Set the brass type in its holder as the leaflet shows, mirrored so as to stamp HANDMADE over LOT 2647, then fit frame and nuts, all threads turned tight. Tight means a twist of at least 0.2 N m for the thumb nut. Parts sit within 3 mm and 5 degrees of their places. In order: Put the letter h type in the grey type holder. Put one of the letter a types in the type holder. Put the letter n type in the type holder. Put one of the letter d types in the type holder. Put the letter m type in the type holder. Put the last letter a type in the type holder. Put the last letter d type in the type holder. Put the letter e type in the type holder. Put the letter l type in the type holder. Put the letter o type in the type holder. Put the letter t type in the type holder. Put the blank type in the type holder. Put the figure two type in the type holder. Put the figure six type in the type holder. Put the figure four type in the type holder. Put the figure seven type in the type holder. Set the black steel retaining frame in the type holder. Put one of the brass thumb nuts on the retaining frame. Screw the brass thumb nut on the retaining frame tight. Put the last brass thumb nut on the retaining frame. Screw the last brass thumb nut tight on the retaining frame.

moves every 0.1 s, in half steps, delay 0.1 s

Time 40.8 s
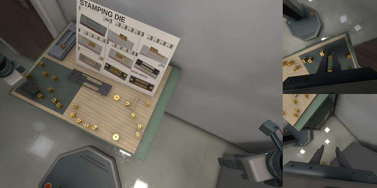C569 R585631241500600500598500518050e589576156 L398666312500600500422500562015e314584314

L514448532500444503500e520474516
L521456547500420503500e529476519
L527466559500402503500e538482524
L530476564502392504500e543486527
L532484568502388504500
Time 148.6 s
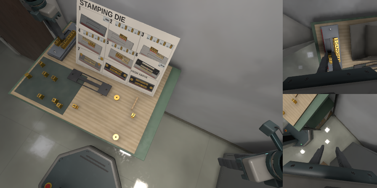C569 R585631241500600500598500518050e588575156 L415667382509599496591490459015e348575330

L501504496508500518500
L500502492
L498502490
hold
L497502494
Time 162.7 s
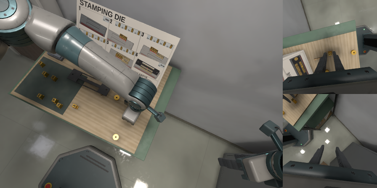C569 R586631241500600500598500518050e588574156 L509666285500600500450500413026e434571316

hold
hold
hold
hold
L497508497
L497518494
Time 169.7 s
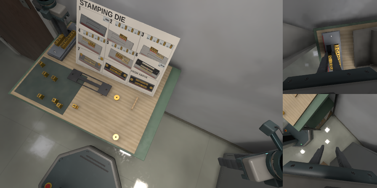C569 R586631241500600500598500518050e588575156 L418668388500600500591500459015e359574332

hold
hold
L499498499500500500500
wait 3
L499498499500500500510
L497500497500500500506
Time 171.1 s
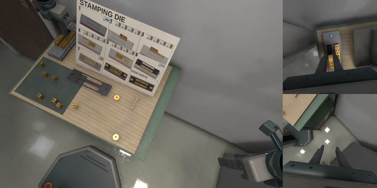C569 R585631241500600500598500518050e588575156 L418667388500600500591500459021e358573332

L499462460496500502500
L500468424492500503500
L502472390486498506500e473474491
L504478361483496506500e473470491
L506484344480496509500
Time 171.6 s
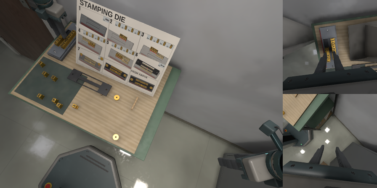C569 R585631241500600500598500518050e588575156 L418661378499600497591500459025e354570331

L509490336479496508500
L514494333478496509500
L527498334479496508500e514492502
L537498335478496509500e530492506
L547498339479496508500e548494510
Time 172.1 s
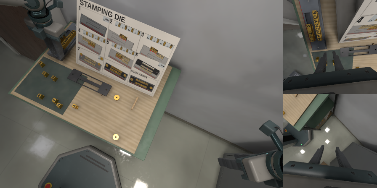C569 R585631241500600500598500518050e588575156 L422659344493598483593500462025e351565329

L553498338478496509500e560500512
L557502340479496508500e567508513
L558506341478496506500e575512513
L558512344478496506500e581520513
L553520350478496506500e582524511
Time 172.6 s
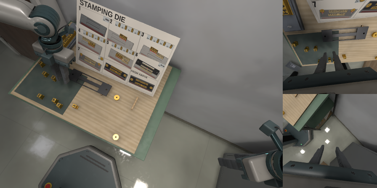C569 R586631241500600500598500518050e588575156 L433660313488595470593500464025e363565332

L547528371482498505500
L533532400486498503500
L520526434
L510516466
hold
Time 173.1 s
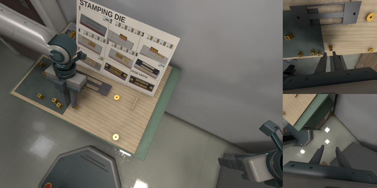C569 R586631241500600500598500518050e588575156 L441665292485591461594500466025e374570333

hold
hold
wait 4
L496500502
hold
hold
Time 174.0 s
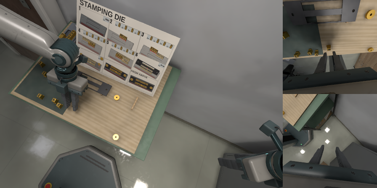C569 R586631241500600500598500518050e588575156 L442666291486591460594500466025e375570333

hold
L497508500
L497518500499502501500
L497528500
L497530500
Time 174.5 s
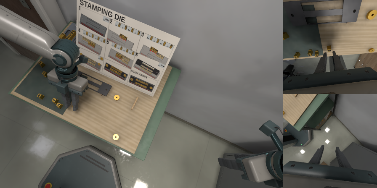C569 R586631241500600500598500518050e588575156 L442667292485590460594500465025e375571333

L497526500
L497518500
L497510500501500499500
L497504500501500499475
hold
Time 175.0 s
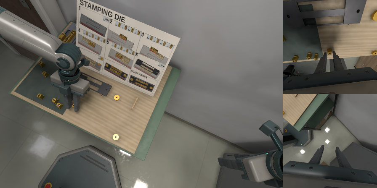C569 R586631241500600500598500518050e588575156 L442672292485590460594500465023e376575333

hold
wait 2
L497488497
L497472497
L499456499
L496444502500502500500
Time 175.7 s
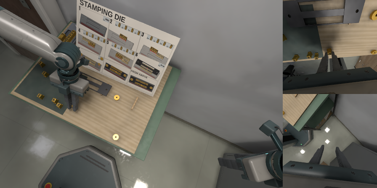C569 R586631241500600500598500518050e588575156 L442670292485591460594500465015e376574333

L493440513500512500500e497464497
L488442530499528501500e508466497
L479448557500554503500e525468496
L473454582500576503500e537474496
L465464602503594503500e539478496
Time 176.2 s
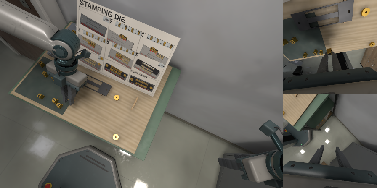C569 R585631241500600500598500518050e588574156 L440659297478590463586500449015e375567333

L464474614504604504500e539480496
L463484619506608503500e534484496
L464492623506610503500e521490498
L466494624506612503500e507488498
L467498626507612501500e493490499
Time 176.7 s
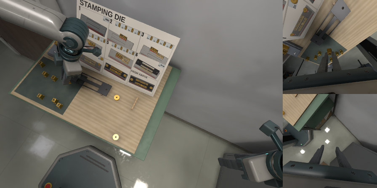C569 R586631241500600500598500518050e588575156 L433655322459591491525502403015e381563332

L469498627507612501500e474484498
L470498626506612500500
L472498627506612500500
L473498625506612497500
L476498625506612497500e408494493
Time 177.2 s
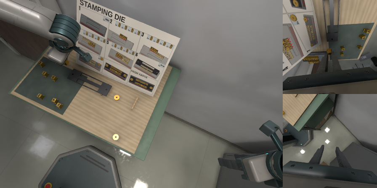C569 R586631241500600500598500518050e588575156 L427655347466591524452505412015e372561332

L476498622506612497500e395498489
L480498621504612496500e386500484
L480498618504610496500e382508480
L483500615504608493500e383512476
L481502611504606493500
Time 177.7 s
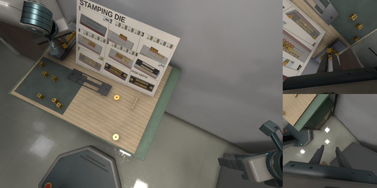C569 R586631241500600500598500518050e588575156 L424655371494591541405508468015e350561329

L484504602504598493500
L485508592503590494500
L486512583503580494500
L488516568503568494500
L490516554504552496500
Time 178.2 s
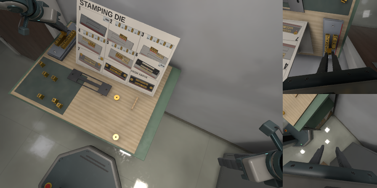C569 R585631241500600500598500518050e588575156 L421657387519591537403511523015e338565325

L494510533503532497500
hold
L499500504501506499500
hold
hold
